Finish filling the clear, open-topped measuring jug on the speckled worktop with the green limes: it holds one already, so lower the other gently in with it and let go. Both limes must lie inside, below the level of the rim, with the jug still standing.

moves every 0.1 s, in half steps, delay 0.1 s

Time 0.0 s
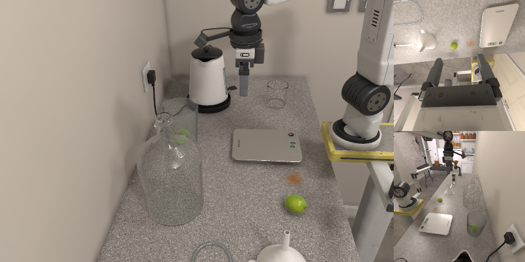C535 R528592429500600500511500599068

hold
R507506496500502500500
R516514492500504500500
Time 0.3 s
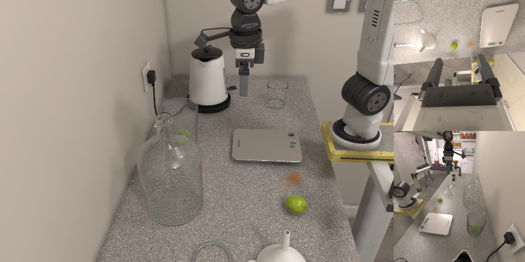C535 R528592429500600500511500599068

R531528485500508500500
R546546476500514500500
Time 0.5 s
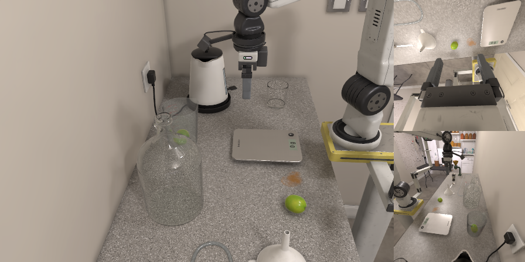C535 R532595427500600500514500599068

R557566471500522500500
R559580470500528500500
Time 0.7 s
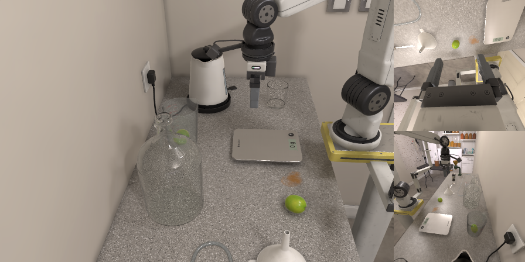C535 R536599425500600500519500598068

R557586471500532500500
R556590472500536500500
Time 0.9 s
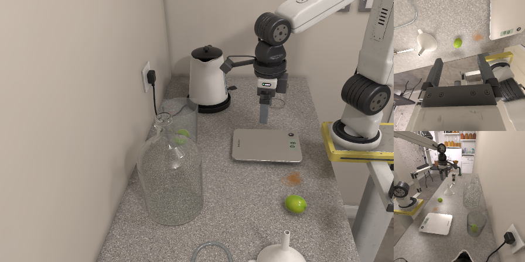C535 R542608422500600500530500595068

R554594473500538500500
R551596475499538498500
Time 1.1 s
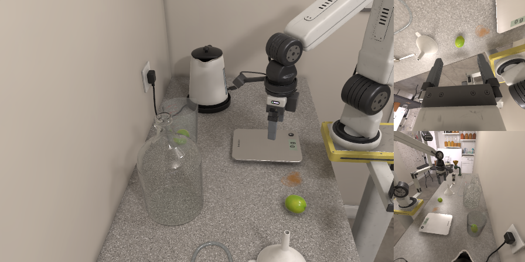C535 R550621418500600501545500589068

R544598477497536499500
R541598479498536501500
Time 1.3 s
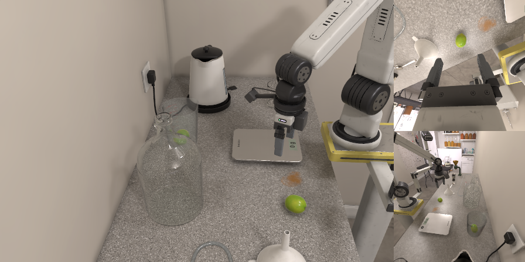C535 R555631416500600500557500582068

R536598482500532500500
R529594486500526500500
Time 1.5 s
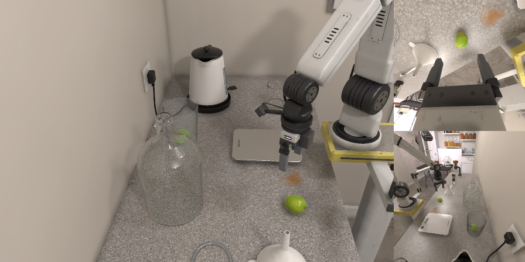C535 R558639414500600500565500576068

R521584489500520500500
R515568493500516500500
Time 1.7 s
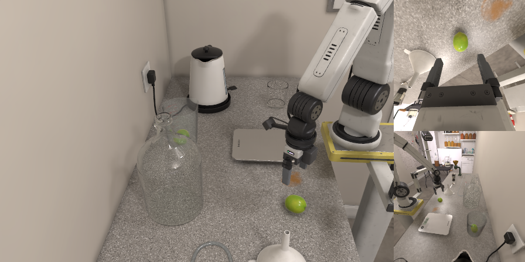C535 R561649413500600500571500570068

R507548496
R503530498
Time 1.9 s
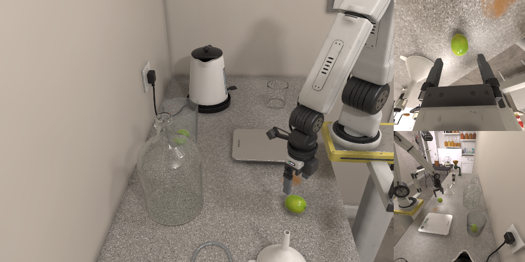C535 R562656412500600501575500566068

R502518499
R500510500
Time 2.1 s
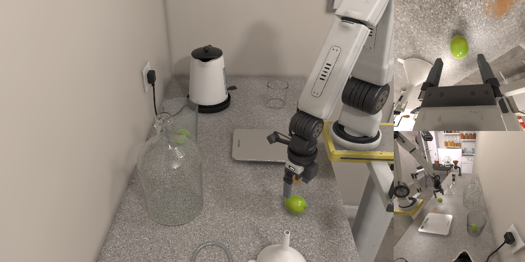C535 R562659412500600500575500566068

hold
R500500500500502500500
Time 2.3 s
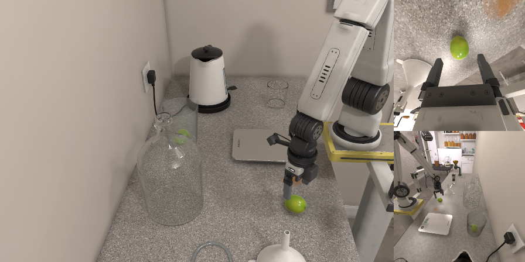C535 R562659412500600500575500566068

R500500500
hold
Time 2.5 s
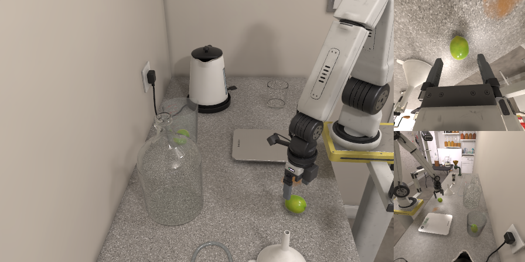C535 R562659412500600500575500566068

hold
R499508498500498500500
R501518497500496500497
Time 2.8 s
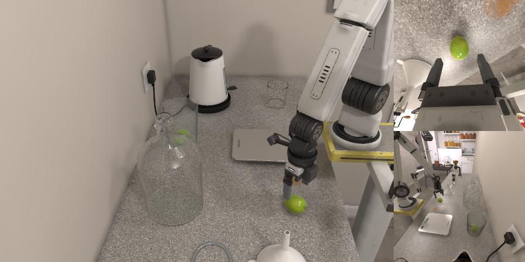C535 R562660412500600500575500566068

R501532497500492500500
R502546499500488500497
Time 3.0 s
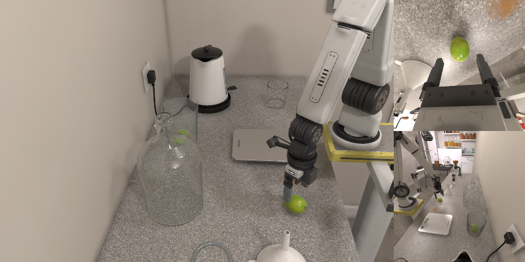C535 R562662412500600500574500567065

R501550497500488500500
R501546497500492500497
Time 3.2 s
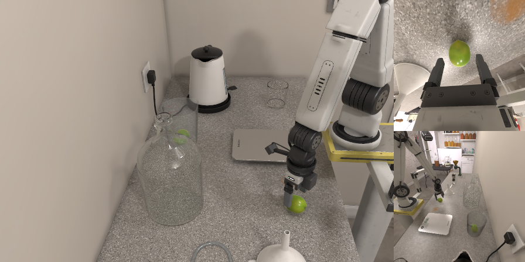C535 R562669412500600500570500571062

R500534500
R500524500500500500497
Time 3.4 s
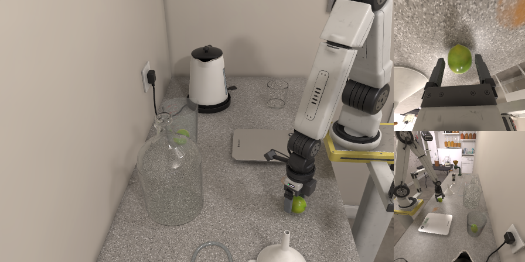C535 R562672411500600500569500572059

R500514500
hold
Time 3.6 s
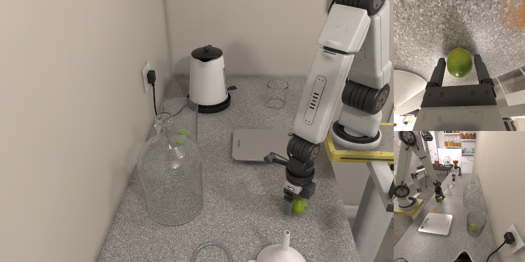C535 R562674411500600501569500572056

hold
R500500500498500501497
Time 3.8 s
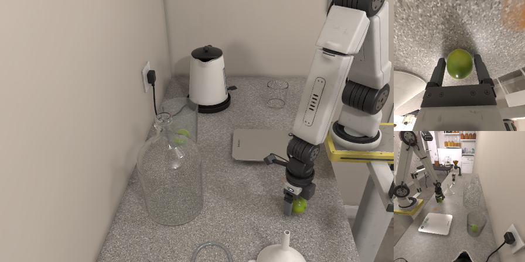C535 R562675411500600500569500572056

hold
R500500500500500500497
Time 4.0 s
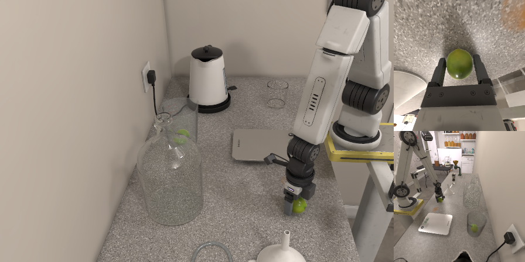C535 R562675411500600500569500572053

hold
R500500500500500500497
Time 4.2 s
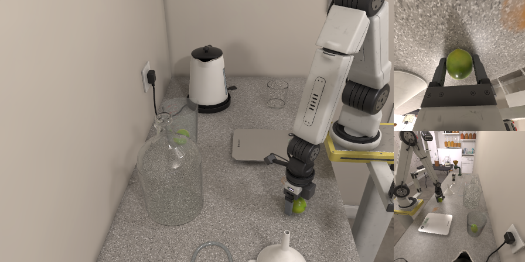C535 R562675411500600500569500572050

hold
R500500500500500500497
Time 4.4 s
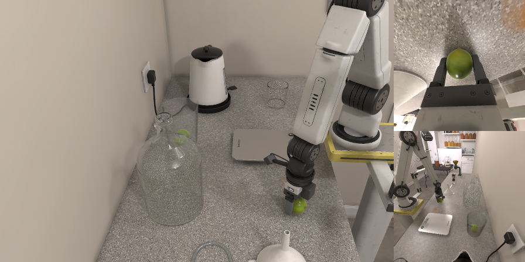C535 R562675411500600500569500572048

hold
R500500500500500500497
hold
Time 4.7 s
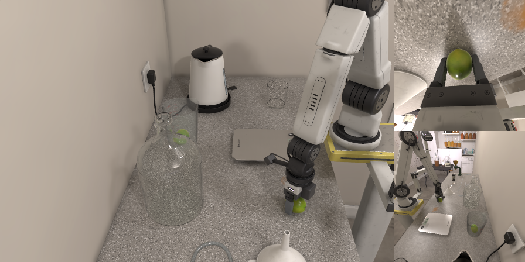C535 R562675411500600500569500572046

R500500500500500500497
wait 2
R498484501
R497466502
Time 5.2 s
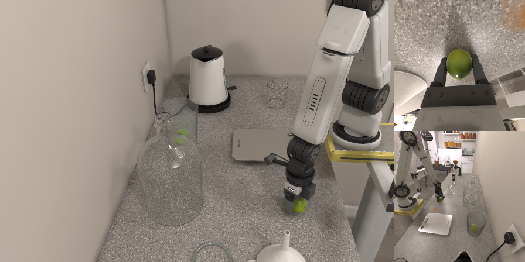C535 R562674412500600500569500572046

R489444509
R481426519
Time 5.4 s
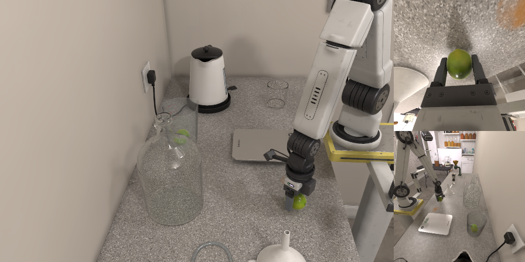C535 R562670412500600500569500572046

R466416533500504500500
R453416546500506500500
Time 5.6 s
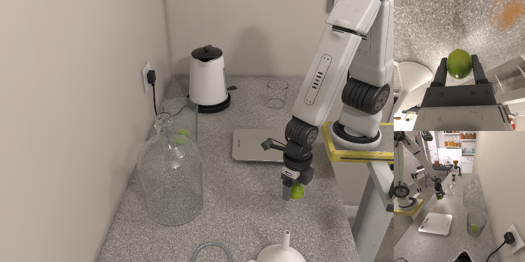C535 R558659416500600500570500572046

R443424555500510500500
R438434563502512499500
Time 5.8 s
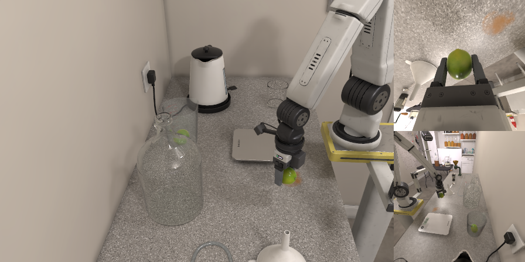C535 R554652420500600500571501570046

R431444567502516499500
R427452572500518500500
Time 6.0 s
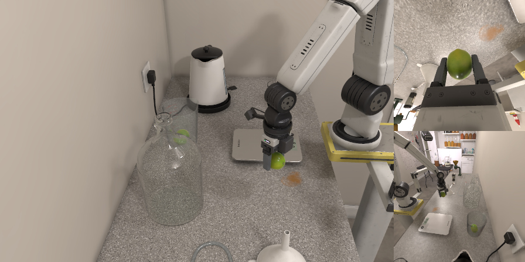C535 R547646427500600500575500566046

R424460574500518500500
R424464574501518502500
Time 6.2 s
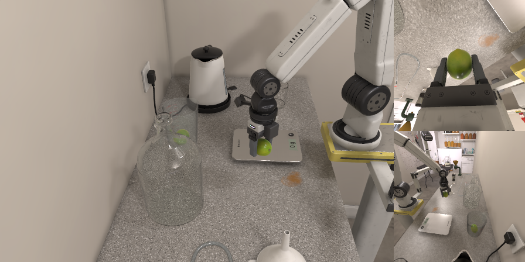C535 R539641434500600499579500561046

R422470575501518502500
R422474578502520499500
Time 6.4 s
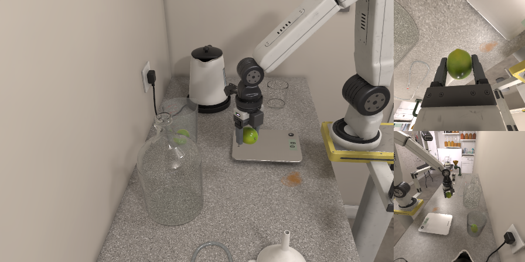C535 R531637442500600500583501556046

R422478578502520499500
R421482576501518502500
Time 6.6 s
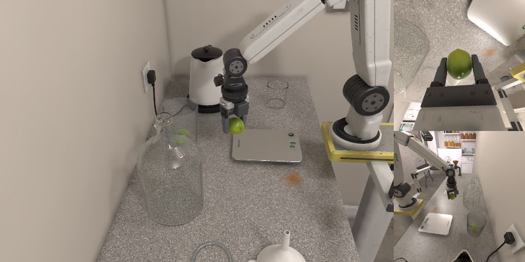C535 R522634451501600500587500549046

R421486576501518502500
R422488578500518500500
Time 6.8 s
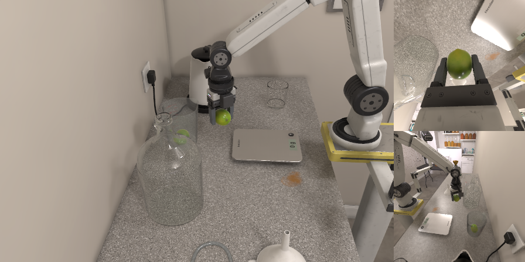C535 R514632459500600500590500544046

R420490579500516500500
R420494579500516500500
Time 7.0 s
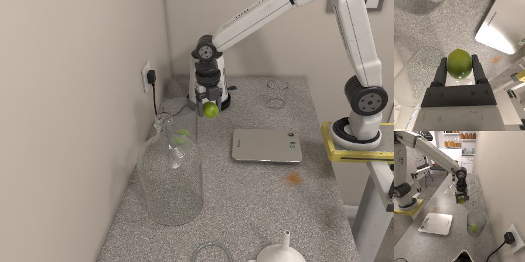C535 R506631467500600500593500537046

R424498574501514502500
R431500570501510502500
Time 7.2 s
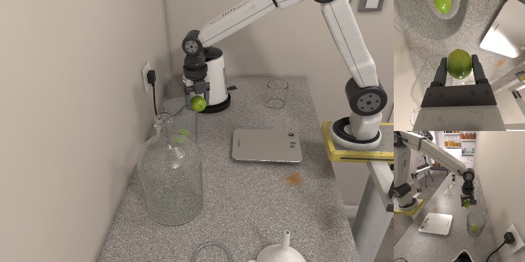C535 R497631475500600499595500532046

R442504558500506500500
R455508545
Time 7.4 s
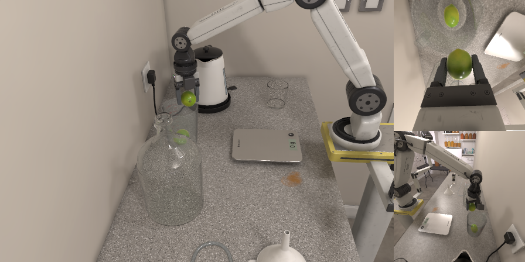C535 R490631483500600500596500529046

R469508529
R480508517
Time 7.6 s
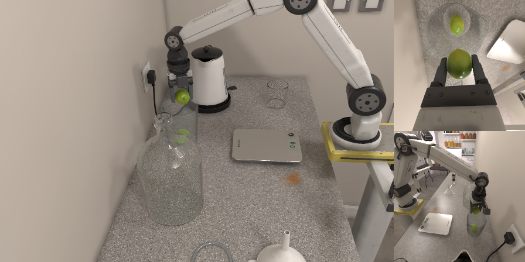C535 R486632487500600499596500529046

R491506508
R498504504
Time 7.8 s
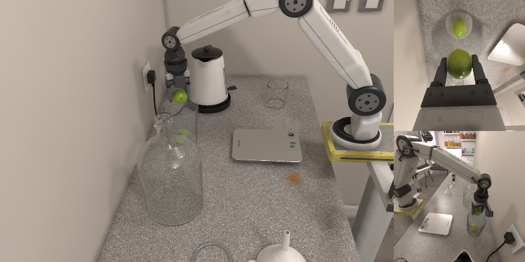C535 R484633488500600499596500529046

R498502501
hold
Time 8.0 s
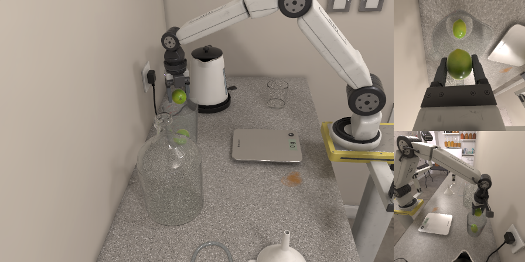C535 R484633489500600500596500529046

hold
hold
R503514501
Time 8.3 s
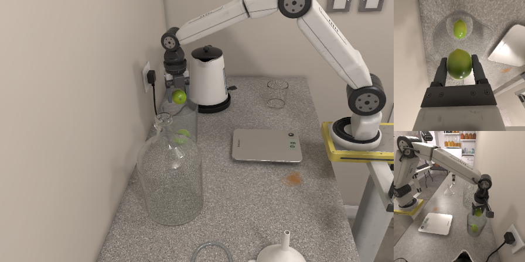C535 R484633489500600500596500529046

R503532501
R503552501
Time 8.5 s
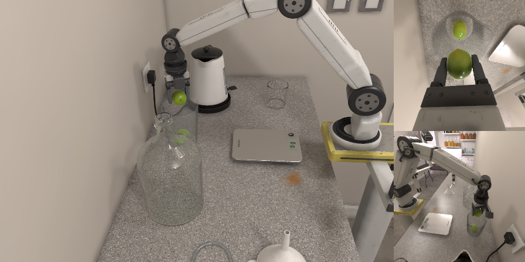C535 R484635489500600500596500529046

R501564502
R501570502
